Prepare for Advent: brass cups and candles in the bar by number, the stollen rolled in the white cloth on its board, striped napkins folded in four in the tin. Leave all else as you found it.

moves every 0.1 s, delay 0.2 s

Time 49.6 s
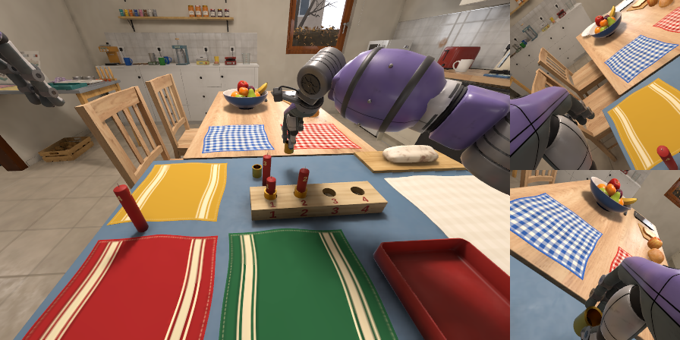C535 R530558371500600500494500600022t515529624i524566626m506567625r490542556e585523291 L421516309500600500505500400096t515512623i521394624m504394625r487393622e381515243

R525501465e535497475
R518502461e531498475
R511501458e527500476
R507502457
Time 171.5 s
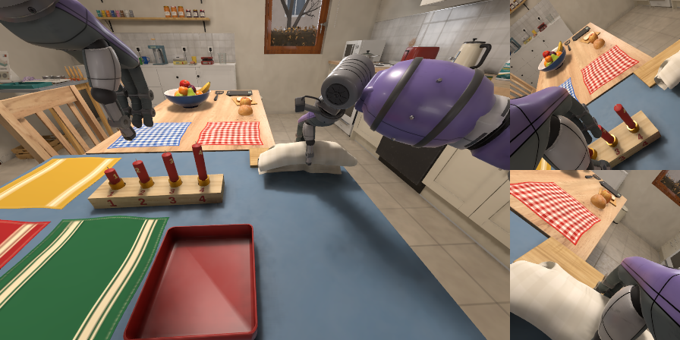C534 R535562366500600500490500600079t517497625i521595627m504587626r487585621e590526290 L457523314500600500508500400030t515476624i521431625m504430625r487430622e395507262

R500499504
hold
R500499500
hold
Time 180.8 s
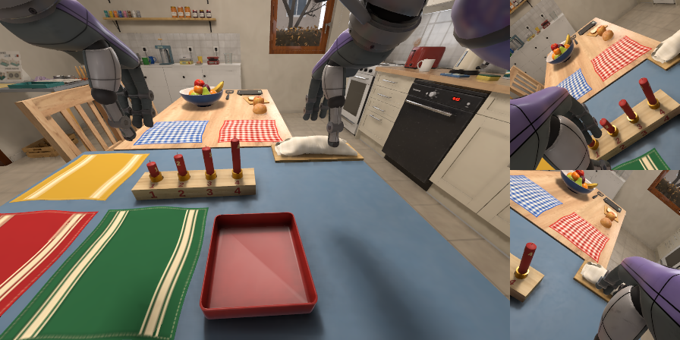C534 R526526323500600500494500600096t515488623i521606624m504607626r487606621e594507277 L453521310500600500507500400030t515476624i521431625m504430625r487430622e392505259

B488540500
B488542501
B488541501
B488541500
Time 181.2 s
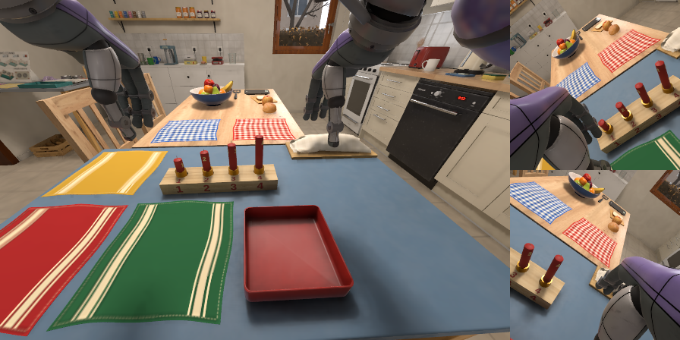C535 R523530323500600500495500600096t515488623i521606624m504607626r487606621e591511277 L451525311500600500506500400030t515476624i521431625m504430625r487430622e389509261

B488541500
B488542500
B488541500
B489539500
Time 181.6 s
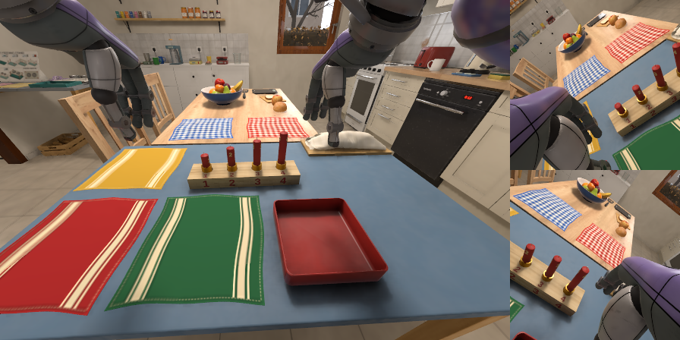C535 R523528323500600500495500600096t515488623i521606624m504607626r487606621e591509276 L451523311500600500506500400030t515476624i521431625m504430625r487430622e389507260

B489538500
B489537500
B490535500
B491533500
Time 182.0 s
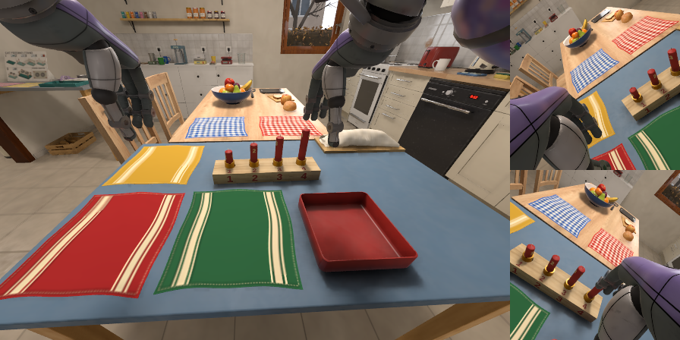C535 R526527322500600500494500600096t515488623i521606624m504607626r487606621e595508275 L454522309500600500506500400030t515476624i521431625m504430625r487430622e392506259

B491530500
B492528500
B493525500
B494522500
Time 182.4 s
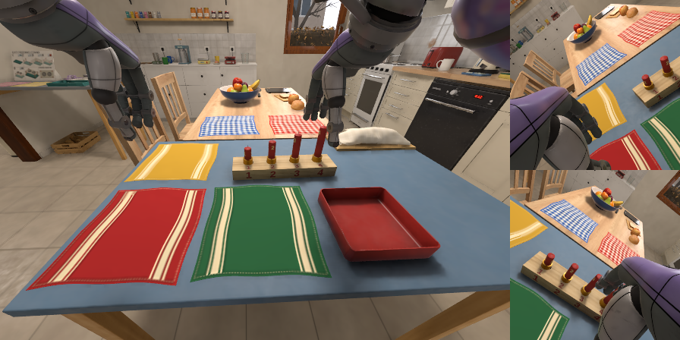C534 R526532323500600500496500600096t515488623i521606624m504607626r487606621e593513276 L453527311500600500505500400030t515476624i521431625m504430625r487430622e391511262

B494519500
B495516500
B496513500
B497509500
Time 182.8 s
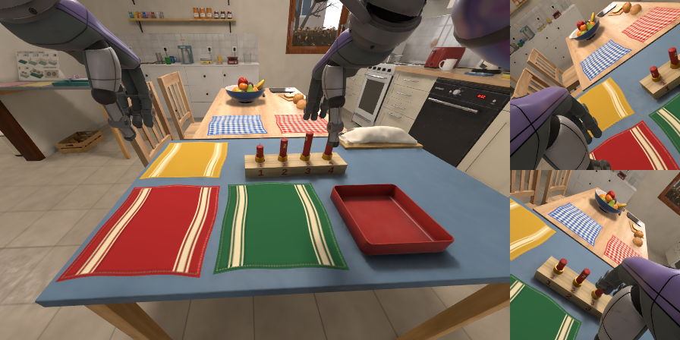C535 R527529324500600500494500600096t515488623i521606624m504607626r487606621e595510278 L454524311500600500506500400030t515476624i521431625m504430625r487430622e393508261

B498506500
hold
hold
hold
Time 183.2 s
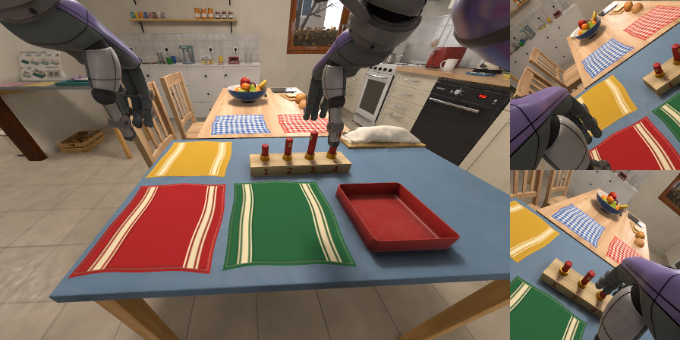C535 R529533326500600500495500600096t515488623i521606624m504607626r487606621e596514279 L456528314500600500505500400030t515476624i521431625m504430625r487430622e394512264

hold
hold
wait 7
R501504500t500511502i500495502m500495500r500494500 L504504501t500505500i500495500m500495500r500495500
R503509499t500516502i500490501m500489500r500488500 L509509502
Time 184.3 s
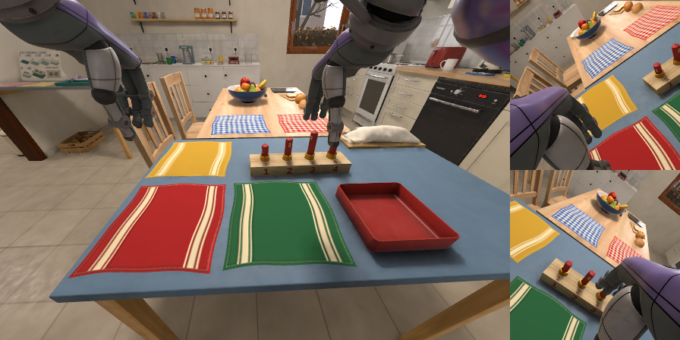C535 R529533326500600500495500600096t515488623i521606624m504607626r487606621e596514279 L456528314500600500506500400030t515476624i521431625m504430625r487430622e394512264

R505515499t500516501i500489501m500489500r500487500 L515515504
R506519499t500512500i500489500m500489500r500487500 L519519505
R508525499500501500500t500511500i500490500m500489500r500487500 L524524506500501500500
R509528499t500513500i500489500m500488500r500487500 L527527507
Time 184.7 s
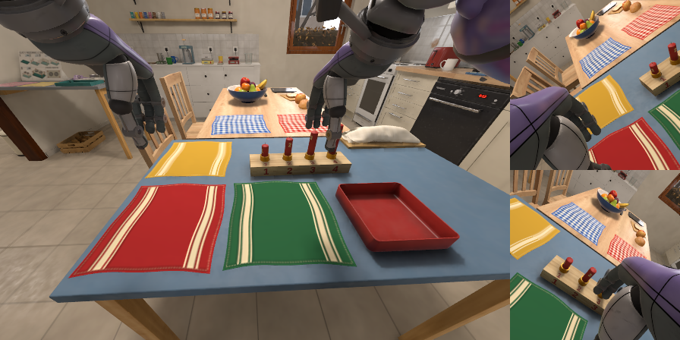C535 R530538325500600500495500600073t515505625i521593626m504595626r487592621e599517278 L462533315500600500505500400040t515480624i521426625m504425625r487425622e397513267

R509529498t500507500i500490500m500488500r500487500 L530530507501501500500
R510530498t500503500i500489500m500488500r500495500 L531530507
R509530498500501500500t500502500i500496500m500495500r500496500 L529529507501501500500e517506517
R509531498i500495500m500495500 L529530507
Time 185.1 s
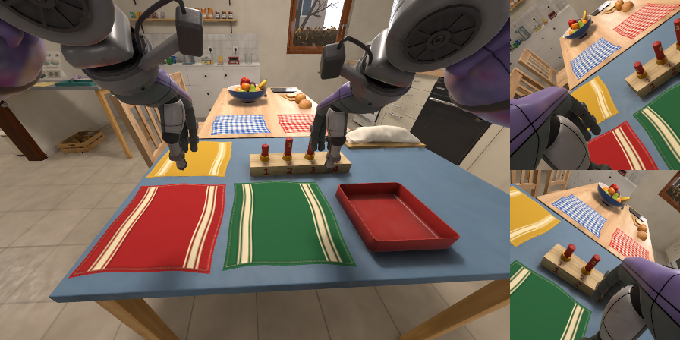C535 R534550325500600500496500600049t515516625i521579626m504579626r487577621e604523275 L473545318500600501504501400040t515481624i521426625m504425625r487425622e403516275

R507531499500501500500t500503500 L530531507500501500500
R507531499i500496499m500497499e509512492 L529531507500501499500
R505530499i500499500m500499500e509510492 L525532507
R504530499 L521534506501501500500
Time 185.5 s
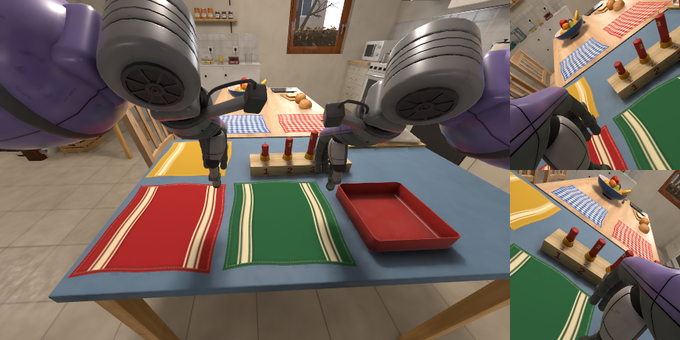C535 R537560322500600500497500600041t515518625i521574626m504574625r487575621e607527270 L485555318500600501503501400040t515481624i521426625m504425625r487425622e412517280

R503530499 L518537504
R503529499 L513538503
R502526500 L508535502e505516505
R501522500 L504529501
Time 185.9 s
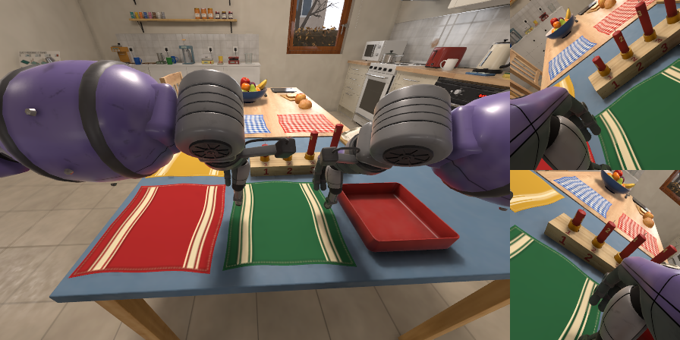C535 R539575324500600500498500600041t515519625i521575626m504574626r487575621e610534270 L493572323499600502502502400040t515481624i521426625m504425625r487425622e418527287

R500517500 L501522500
R500513499 L500518499
R500509500 L500512500
R500508500 L500509500
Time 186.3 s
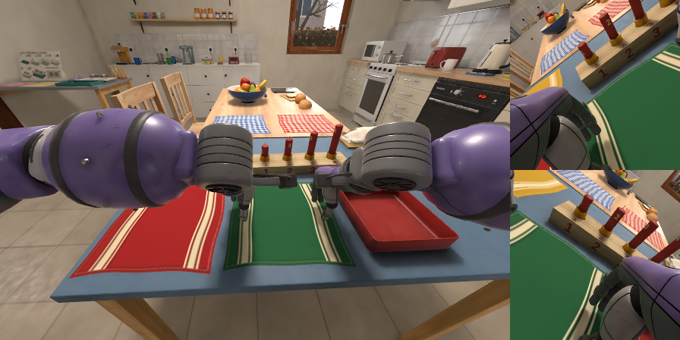C535 R539583324500600500498500600041t515519625i521575626m504574626r487575621e610538270 L494582323500600502502502400040t515481624i521426625m504425625r487425622e419532288

R500506501 L500506500
R500505500 L499505500
R500503500
Rt500501500
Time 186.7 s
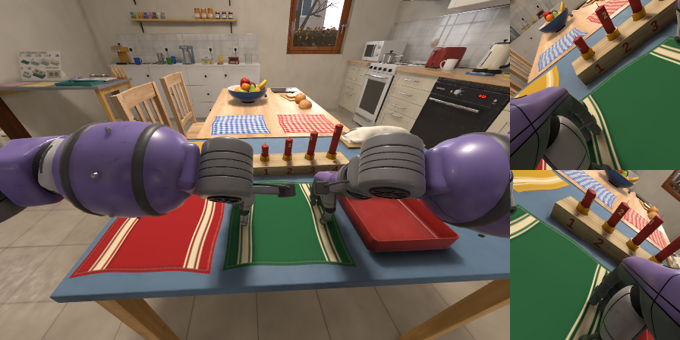C535 R539585324500600500498500600041t515519625i521575626m504574626r487575621e610539270 L494585323500600502502502400040t515481624i521426625m504425625r487425622e419534288

R500503500500500500500 L500503501
hold
Rt500503500i500496500m500497500r500498500 Lt500497500i500502500m500502500r500504500
Rt500505500i500494500m500494500r500495500 Lt500495500i500504500m500504500r500506500
Ri500493500 Lr500506500
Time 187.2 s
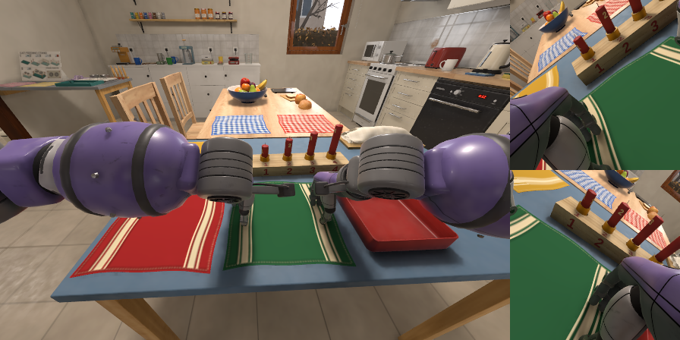C535 R539585324500600500498500600040t515519625i521574626m504574626r487575621e610539270 L494585323500600502502502400040t515481624i521426625m504425625r487425622e419534289

Rt500506500i500493500m500494500r500495500 Lt500495500i500504500m500504500r500506500
Rt500506500i500493500m500494500r500495500 Lt500495500i500504500m500504500r500506500
Ri500493500m500494500 Lt500495500m500504500r500506500
Rt501506500i500493500m500494500r500495500 Lt500494500i500504501m500504501r500506499
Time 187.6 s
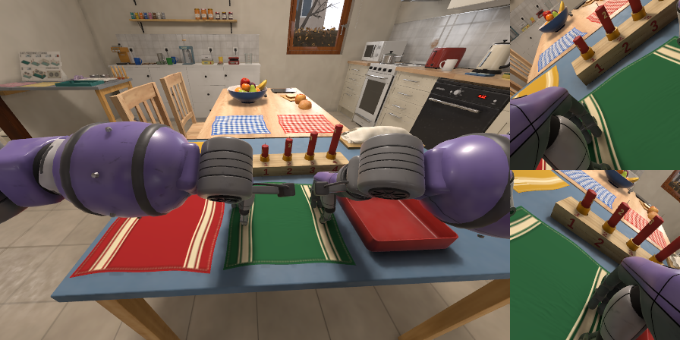C535 R539585324500600500498500600029t515522625i521566626m504567626r487569621e610539270 L494585323500600501502501400034t515479624i521430625m504430625r487433622e419534289

Rt501507500i500493500m500494500r500496500 Lt500494500m500504501r500506499
Ri500493499m500494499r500495500 Lt500493500i500505500m500505500r500506500
Rt500507499i500492499m500494499r500495500 Lt500493500i500507500m500506500r500505500
Rt500507500i500493500m500495500r500495500 Lt500492500i500506500m500506500r500505500
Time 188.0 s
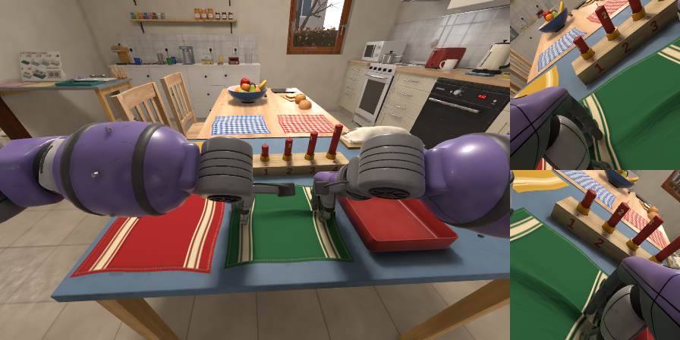C535 R539585324500600500498500600016t515527625i521558626m504559626r487564621e610539270 L494585323500600501502501400026t515477625i521435626m504435626r487441621e419534289

Rt500507499m500496500r500495500 Lt501491499i500506500m500506500r500505500
Rt500506500i500495499m500495500r500495500 Lt501491499i500507499m500506499r500505500
Rt500507500m500495500r500495500 Lt501490499i500507500m500506500r500505500
Rt500506500i500497499m500495500r500495500 Li500506500m500505500r500505500
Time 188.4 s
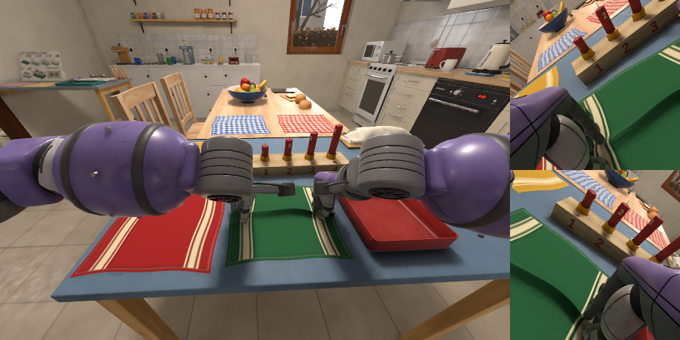C535 R539585324500600500498500600003t515533625i521550625m504553625r487557621e610539270 L494585323500600501502501400014t515472625i521442626m504443626r487447622e419534289

Rm500496500r500495500 Lt500491499i500506499m500505500
Rt501513496i499493497m500497498r500493500 Lt500492499i500507498m500506499
Rt502521492i499488495m500495497 Lt500491499
Rt503528489i498484493m501494496 Lt500492499m500503500
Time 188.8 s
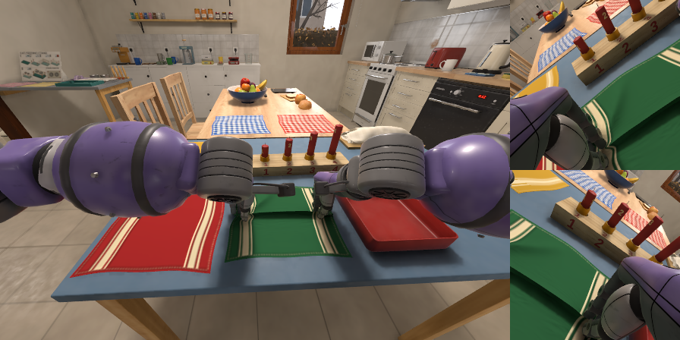C535 R539585324500600501498499600000t515535626i521549625m504548626r487551622e610539270 L494585323500600502502502400001t515466625i521450626m504449626r487452622e419534289

Lt500491499
Ri496485493 Lt500490499
Ri497485493 Lt501490497i499503499m501502499
Lt502481493i498508497m501505498
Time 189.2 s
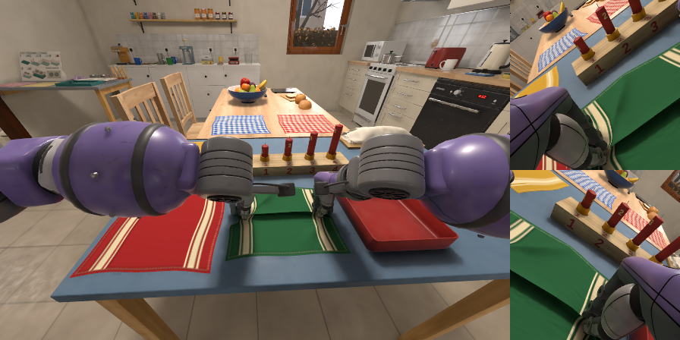C535 R539585324500600501498499600000t516538625i522549625m505548625r487547622e610539270 L494585323500600502502502400000t515463626i522451625m504453626r487453622e419534289

Lt503474488i498513494m501507496
Lt503475489i498514494
Lm500505497
hold
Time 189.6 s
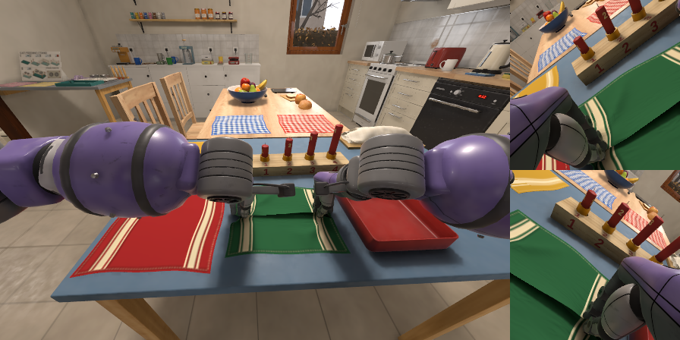C535 R539585324500600501498499600000t515538625i521548625m505548625r487547622e610539270 L494585323500600502502502400000t515456624i524452625m504455625r487453622e419534289

hold
hold
hold
L499498500t504480491
L499494500t503487494i498507497m501500499r500496501
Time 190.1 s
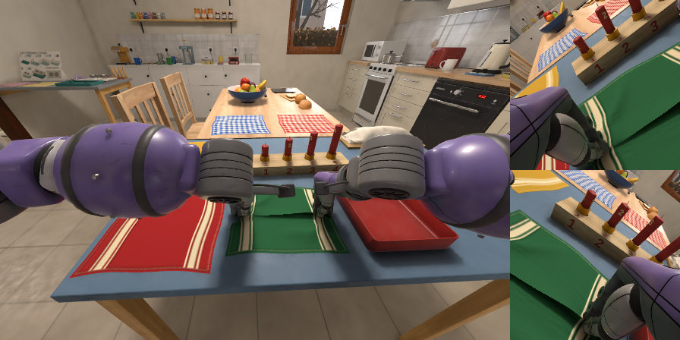C535 R539585324500600501498499600000t515538625i521548625m505548625r487547622e610539270 L494585323500600502502502400000t514455623i522452625m503455624r487453622e419534289

L500489500499500500500t502507500i499493501m501486502r499483502
L500487500t502522501i499478501m500478502r499475500
L500487501t502522502i499476501m500478502r500481499
L500489501t501519501i499482500m501488499r501492498
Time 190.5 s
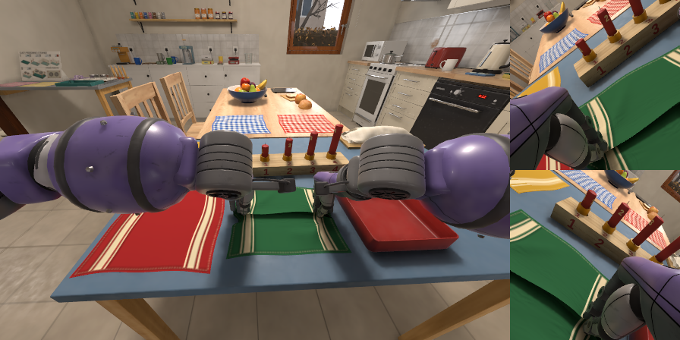C535 R539585324500600501498499600000t515538625i521548625m505548625r487547622e610539270 L494582323500600501502501400002t514462624i522446627m503443626r486438623e419533288

Li500490499m501491499r501495499
hold
Li500498499
hold
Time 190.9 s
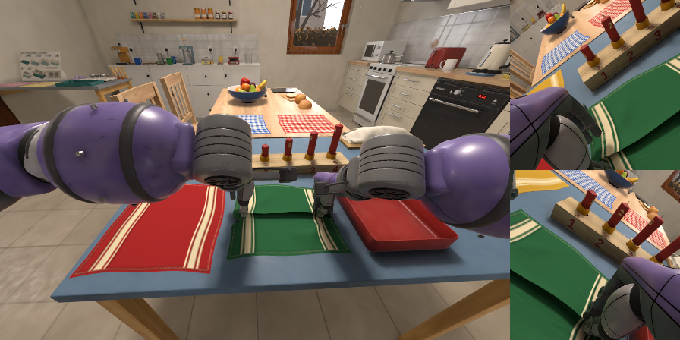C535 R539585324500600501498499600000t515538625i521548625m505548625r487547622e610539270 L494579323500600501502501400038t515480625i521426626m504427625r487427621e419531288

Lr500499500
hold
Lt500496500i500503500m500503500r500502500
L501505501t500494500i500505500m500505500r500505500
L501511502i500505500m500505500e501502501
L502513502t500496499m500501499r500504500
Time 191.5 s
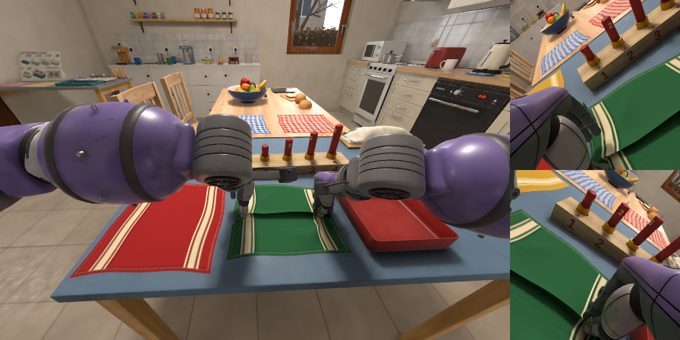C535 R539585324500600501498499600000t515538625i521548625m505548625r487547622e610539270 L494579323500600501502501400034t515478625i521428625m504429625r487427621e419532288

L502512502t500489498i500506499m500503499
L502509502t499500500i500501500m500501500
L501508502499500500500
L501506501t500505501
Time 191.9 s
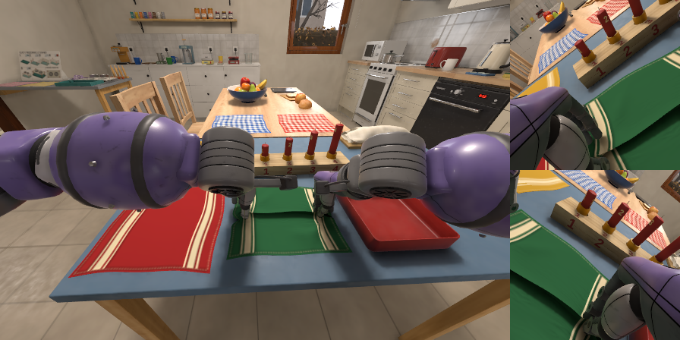C535 R538582321500600501497499600000t515538625i521548625m505548625r487547622e610536267 L494581321500600501502501400021t515470624i521434625m504432625r487431621e420530286

hold
L500503500
Li500499500
Lt501501500
hold
Lt501498500i500502500m500502500r500502500
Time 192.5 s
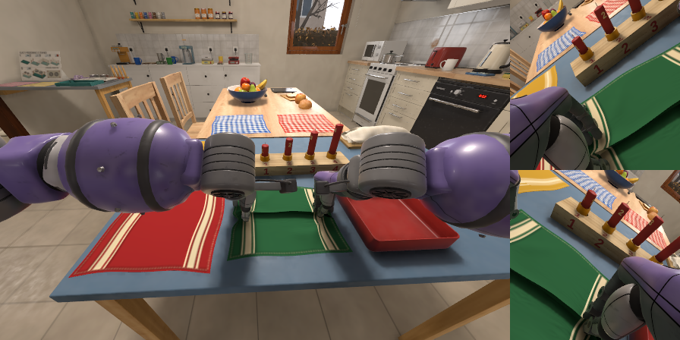C535 R539585324500600501498499600000t515538625i521548625m505548625r487547622e610539270 L495585324500600500502500400027t515474624i521432625m504432625r487431621e420534289

Lt500496500i500504500m500505500r500504500
Lr500504500
Lt500495500i500504500m500505500r500504500
Lt501495500i500504500m500505500r500504500
Lt501495500i500504500m500505500r500504500
L500503501t501494500i500504500m500505500r500504500
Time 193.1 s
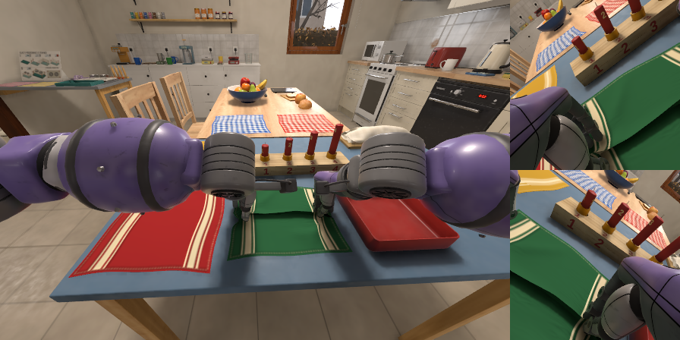C535 R539585324500600501498499600000t515538625i521548625m505548625r487547622e610539270 L495585324500600500502500400020t514472625i521437625m504438625r487436621e420534289

Lt501493499i500504500m500505500r500504500
Lt501493499i500505500m500505500r500505500
Lt500493499i500505500m500505500r500505500
Lt500495500i500505500m500505500r500505500
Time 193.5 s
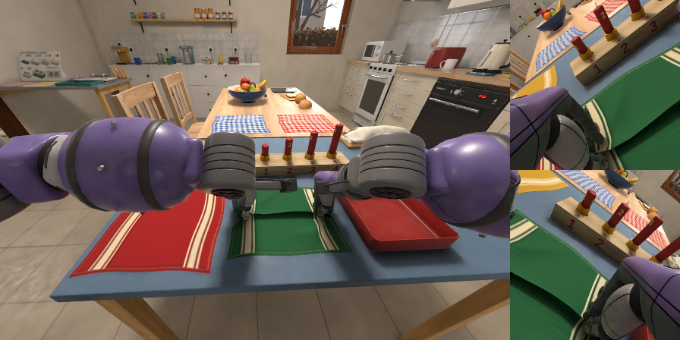C535 R539585324500600501498499600000t515538625i521548625m505548625r487547622e610539270 L495585324500600500502500400010t515468625i521442625m504444625r487441621e420534289

Lt500496500i500505500m500505500r500505500
Lt500495500i500506500m500505500r500505500
Lt500494500i500506499m500505500r500505500
Li500506499r500505500
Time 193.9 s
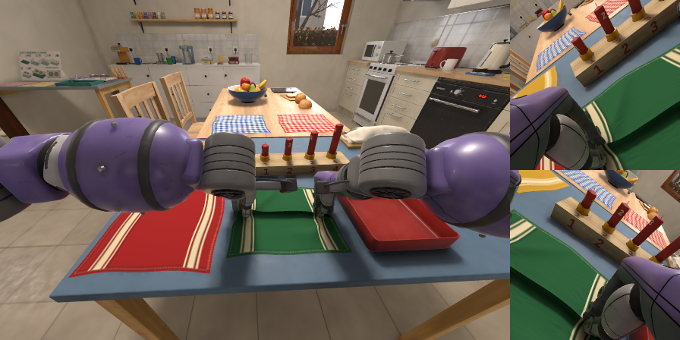C535 R539585324500600501498499600000t515538625i521548625m505548625r487547622e610539270 L495584324500600501502501400000t515463625i521447626m504449626r487448622e420534289

Lt501488496i499507497m500504498
Lt502478492i499512495m501507496
Lt503471488i498515493m501509495
hold
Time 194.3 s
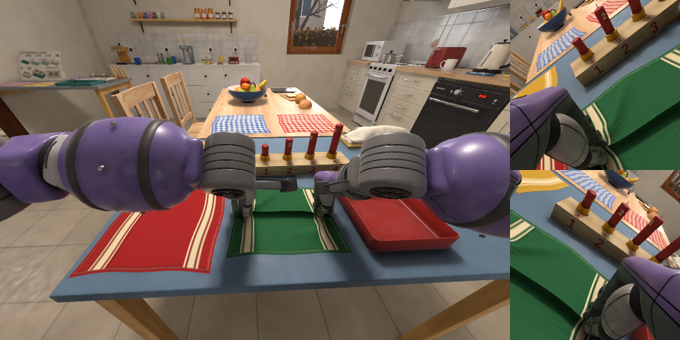C535 R539585324500600501498499600000t515538625i521548625m505548625r487547622e610539270 L495584324500600501502501400000t515463626i521450625m504452626r487453622e420534289

hold
hold
hold
R501500500 L500501500
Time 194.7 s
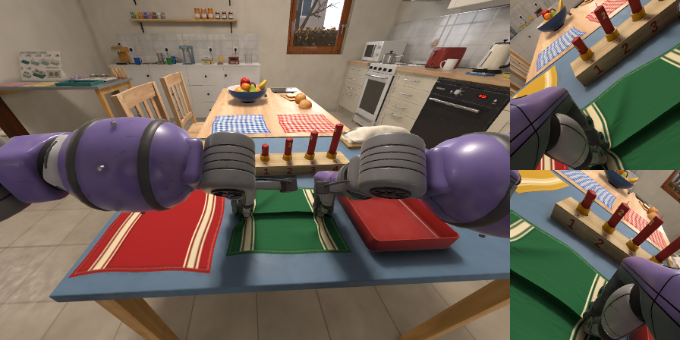C535 R539585324500600501498499600000t515538625i521548625m505548625r487547622e610539270 L495584324500600500502500400000t516463626i525454624m503454625r487453622e420534289

R501497500 L500498500
R501493501 L500493500
R500488500 L500487500i494511495
R500483500 L500483499
R500481500 L500481499
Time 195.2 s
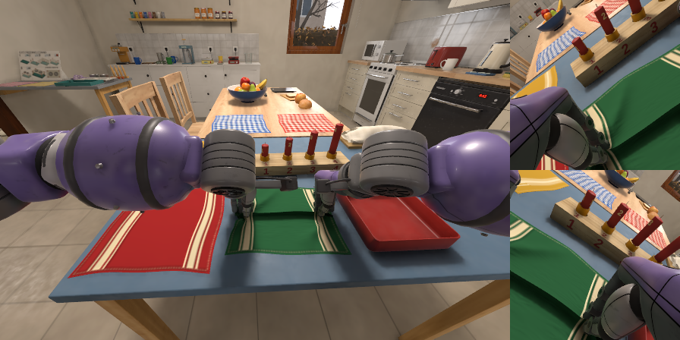C535 R539580321500600500497500600000t515538625i521548625m505548625r487547622e610535267 L495580321500600500502500400000t516462626i525454624m503454625r487453622e420530286

R500480500 L500479500i494510495
R500480500e499488501 L500478500e500485498
R500479500 L500479499
R500479500 L500478499
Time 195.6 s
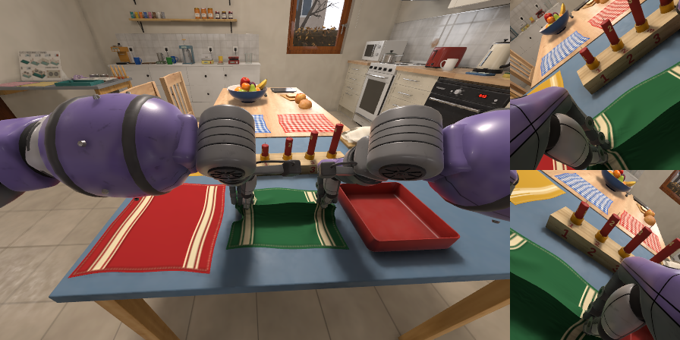C535 R539573321500600500497500600000t515538625i521548625m505548625r487547622e610532268 L495572321500600500502500400000t516462626i526454624m503454625r487453622e420525285

R500480498 L500479497
R500480496 L500479494
R501481492 L500482490
R501482490 L501483488
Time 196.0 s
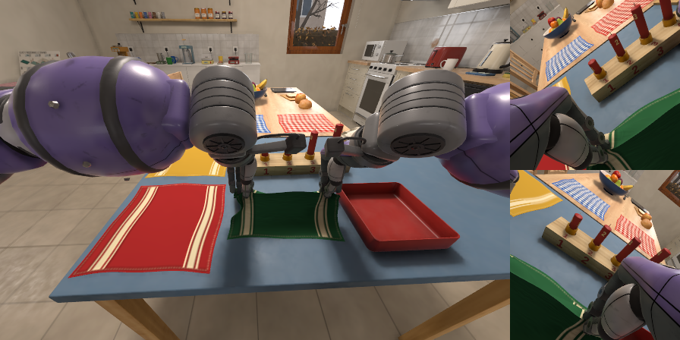C535 R539564321500600500497500600000t515538625i521548625m505548625r487547622e609528268 L495563320500600500502500400000t516462626i526454624m503454625r487453622e420520285

R501484488 L501485486
R501487487 L501487485
R501490488 L500491486
R501492490 L500493488e500493499
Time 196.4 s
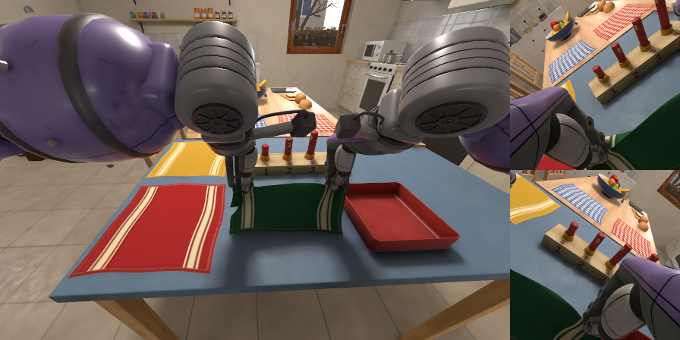C535 R539557316500600501497499600000t515538625i521548625m505548625r487547622e610525266 L495556315500600500502500400000t516462626i526454624m503454625r487453622e420517284

R501494492 L500495491e499492497
R501495494 L500496494
L500499497
R500498499
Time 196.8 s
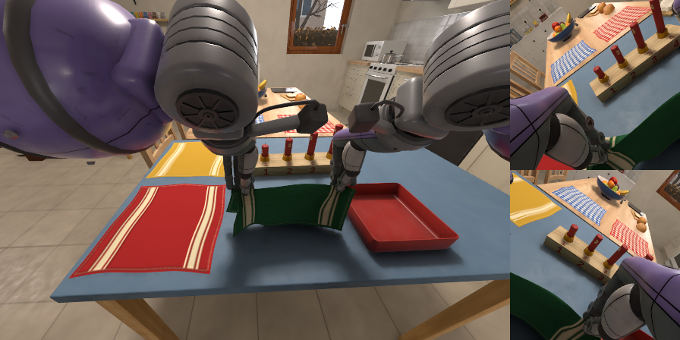C535 R540557315500600501498499600000t515538625i521548625m505548625r487547622e611527268 L495557313500600501502501400000t516462626i526454624m503455625r487453622e420517286

hold
L500500500
hold
hold
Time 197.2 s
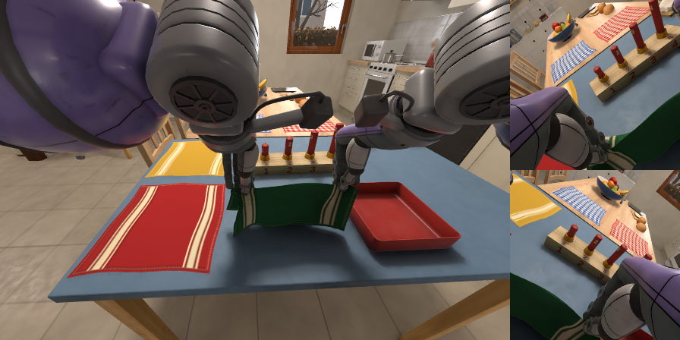C535 R539553312500600501497499600000t515538625i521548625m505548625r487547622e611524265 L495553310500600500502500400000t516462626i526454624m503455625r487453622e420514283

R500501501
hold
hold
hold
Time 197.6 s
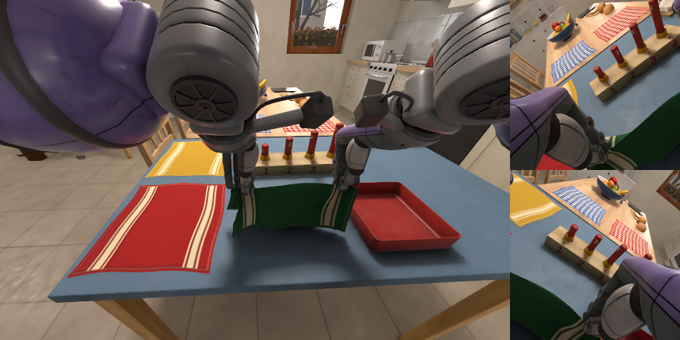C535 R539553312500600500497500600000t515538625i521548625m505548625r487547622e611524265 L495553310500600500502500400000t516462626i526454624m503455625r487453622e420513283

hold
hold
hold
R500503500 L500503500
R500506501 L500506500
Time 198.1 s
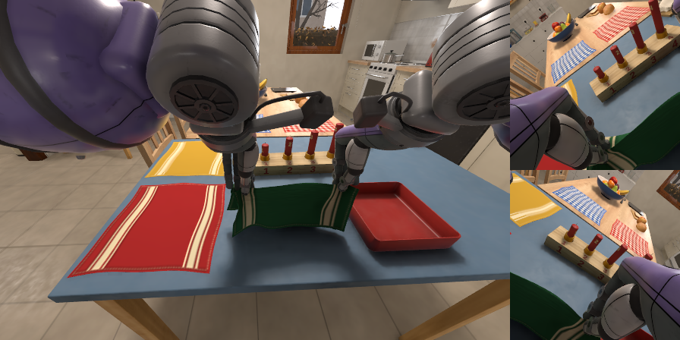C535 R539553312500600500497500600000t515538625i521548625m505548625r487547622e611524265 L495553310500600500502500400000t516462626i526454624m503455625r487453622e420513283

R500509502 L500509502
R500510503e502501498 L500510503
R500511507 L499511507
R500511511 L499511511
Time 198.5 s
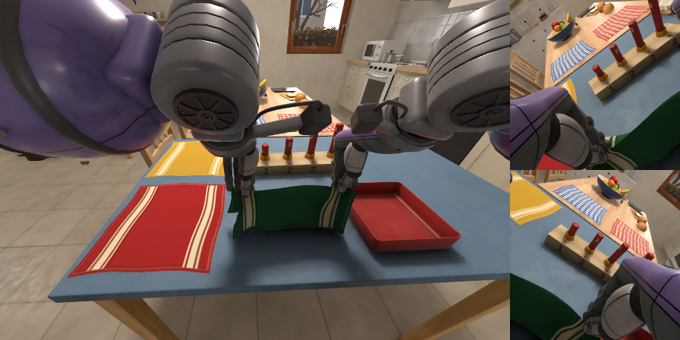C535 R539555313500600500497500600000t515538625i521548625m505548625r487547622e611525265 L495555310500600500502500400000t516462626i526454624m503455625r487453622e420515283

R500509514 L499510514
R500506516 L499506516
R500504516 L499504516
R499505516 L499504516
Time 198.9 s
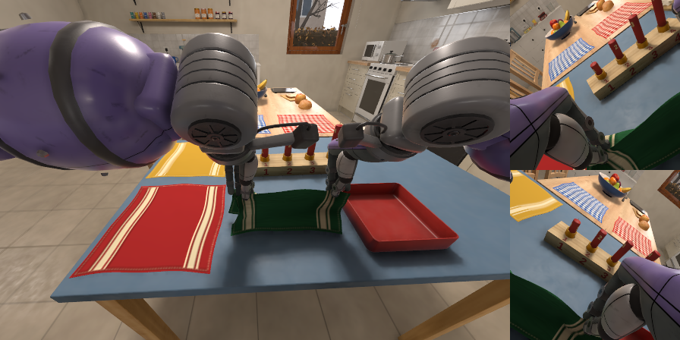C535 R540563320500600500498500600000t515538625i521548625m505548625r487547622e610529269 L495563318500600500502500400000t516462626i526454624m503455625r487453622e420521287

R499505516 L499505516499500500500
R499506516499500500500 L499506516
R500506517498500500500 L499506517498500500500
R500506516497500500500 L499506516498500500500
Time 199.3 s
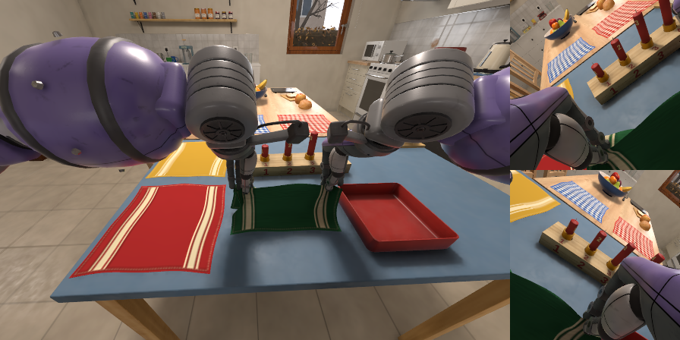C535 R539565327500600500498500600000t515538625i521548625m505548625r487547622e608531272 L495565324500600499502499400000t516462626i526454624m503455625r487453622e421523288

R500506514 L499506514
R500505511499500500500 L499505511499500500500
R499504509499500500500 L500504509499500500500
R500503507 L500503507
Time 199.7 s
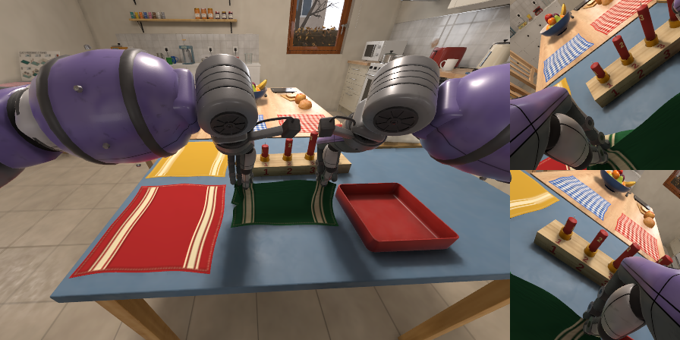C535 R539567333500600497498503600000t515538625i521548625m505548625r487547622e606532274 L495567330500600497502497400000t516462626i526454624m503455625r487453622e422525289

R500502504 L500502504499500500500
hold
hold
hold
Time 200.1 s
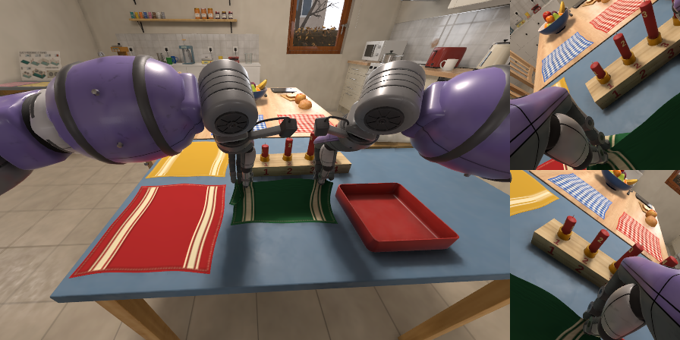C535 R539568335500600496498504600000t515538625i521548625m505548625r487547622e605532275 L495568333500600495502495400000t516462626i526454624m503455625r487453622e422526289

hold
hold
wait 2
R500500504499500500500 L499500504
R500501508498500500500 L499501508499500500500
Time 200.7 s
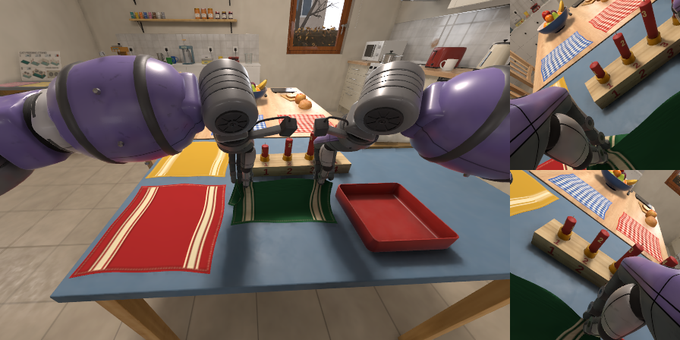C535 R539568335500600496498504600000t515538625i521548625m505548625r487547622e605532275 L495568333500600495502495400000t516462626i526454624m503455625r487453622e422526289

R499502512497500500500 L499502512497500499500
R499503515497500499500 L499503515497500499500
R500504519496500499500 L499504519496500500500
R500505521496500500500 L499505520495500500500e510500504
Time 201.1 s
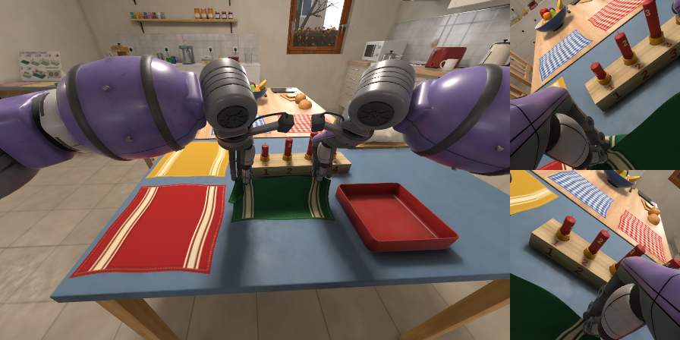C535 R539569339500600492498508600000t515538625i521549625m505548625r487547622e602532278 L494569337501600492502492400000t516462626i526454624m503455625r487453622e423527290

R500505520496500500500e489499510 L500505519495500500500
R499505516496500500500e489497509 L499504516496500500500
R499503512497500500500 L499504512497500500500
R500503510498500500500 L499503510498500500500
